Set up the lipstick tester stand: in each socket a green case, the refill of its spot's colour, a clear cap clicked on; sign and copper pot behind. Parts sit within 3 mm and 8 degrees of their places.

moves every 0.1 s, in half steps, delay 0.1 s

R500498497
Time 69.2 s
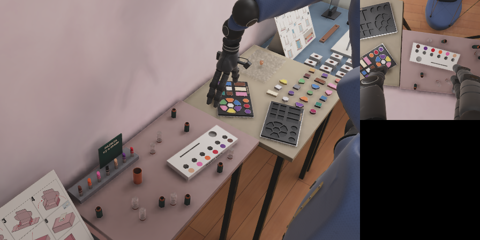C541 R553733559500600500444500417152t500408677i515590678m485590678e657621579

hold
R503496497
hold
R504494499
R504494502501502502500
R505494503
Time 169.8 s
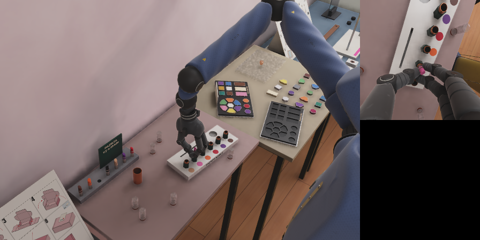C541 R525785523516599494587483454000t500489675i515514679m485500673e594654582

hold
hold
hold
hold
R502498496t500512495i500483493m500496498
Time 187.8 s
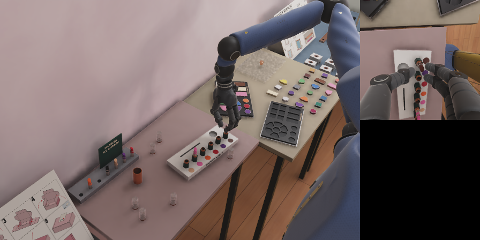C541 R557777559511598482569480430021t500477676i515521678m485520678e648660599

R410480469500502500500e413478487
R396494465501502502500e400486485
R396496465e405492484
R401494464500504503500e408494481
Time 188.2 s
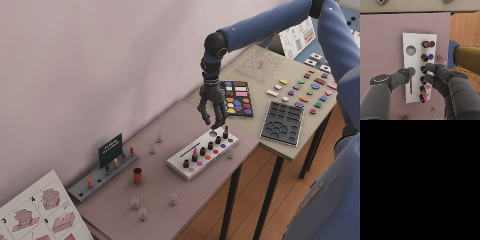C541 R538773553510598482568480429021t500477676i515521678m485521678e628655595

R399494462501504504500e408498478
R398496463501504504500e411502476
R398496463501504504500e411504473
R398496463501504504500e412504470
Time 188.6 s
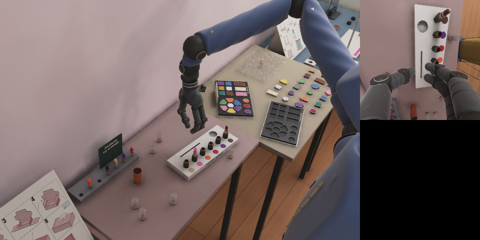C541 R517773546508598482566481427021t500477676i515521678m485521678e608654589

R398494463501504504500e415504468
R399496465501504504500
R399496465501504504500
R399494465503504503500
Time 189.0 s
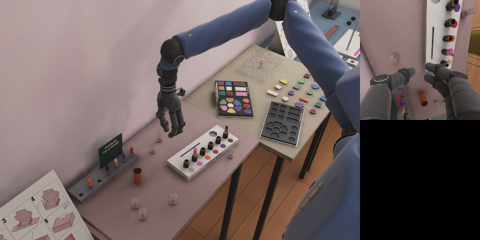C541 R495772539506598483565483426021t500477676i515521678m485521678e590655581

R398494463503504503500
R398498463501504504500e417508449
R402502465501504504500
R420510471
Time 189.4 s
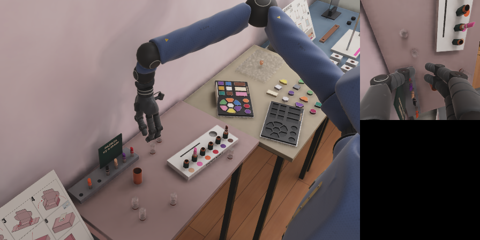C541 R474772532505598483563484424021t500477676i515521678m485521678e572656570

R442522478503502503500
R467524489
R488520495
R497514497
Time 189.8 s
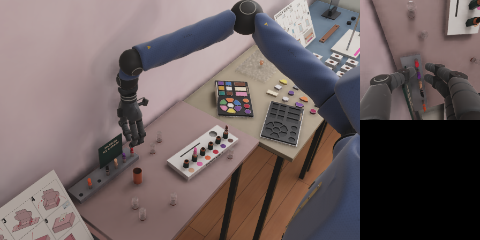C541 R463777528503599484562485423021t500477676i515521678m485521678e564660565

R500510497
R500504497
hold
hold
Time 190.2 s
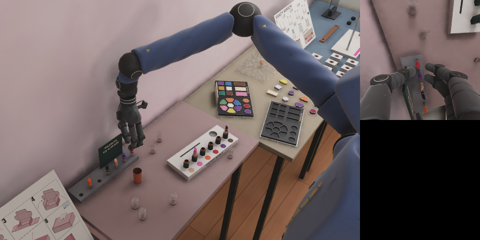C541 R462779528503599484562486423021t500477676i515521678m485521678e564661565

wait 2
R497514497
R492532497
R495542497
R497542497
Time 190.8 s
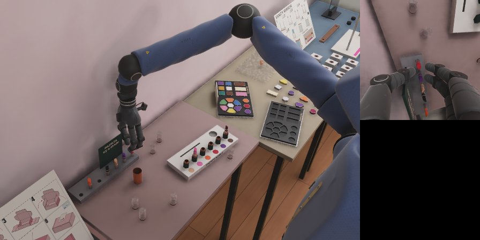C541 R461783528503599484562486423021t500477676i515521678m485521678e562665565

R502532499
R502520499
R500508497
R502502496
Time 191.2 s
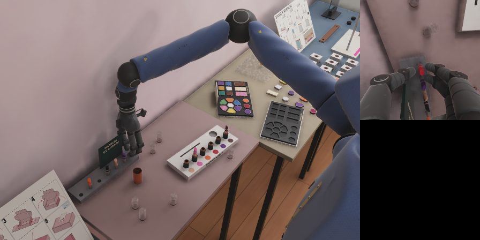C541 R461790528503599484562486423021t500477676i515521678m485521678e561668565

hold
hold
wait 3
Rt500504500i500495500m500496500
hold
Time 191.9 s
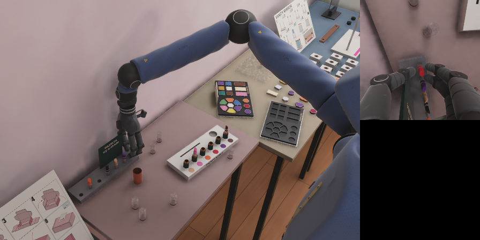C541 R461790528503599484562486423021t500477676i515521678m485521678e561668566

Rt500504500i500495500m500496500
Rt500504500i500495500m500496500
Rt500504500i500495500m500496500
Rt500504500i500495500m500496500
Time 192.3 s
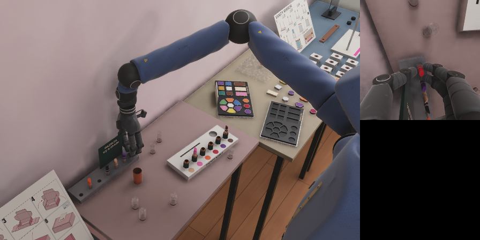C541 R461790528503599484562486423012t500482676i515516678m485517678e561668566

Rt500499500i500499499m500495500
Rt500499500i500500499
Rm500495500
Rm500495500
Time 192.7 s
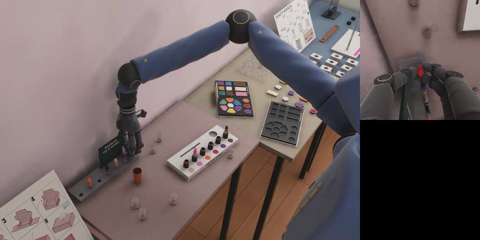C541 R461790528503599484562486423008t500483677i515514678m485511678e561668566

Rt500502499i500498499m500499499
Rt500505498i500496499m500499499
Rt500508497i500494498m500498498
Ri500494498
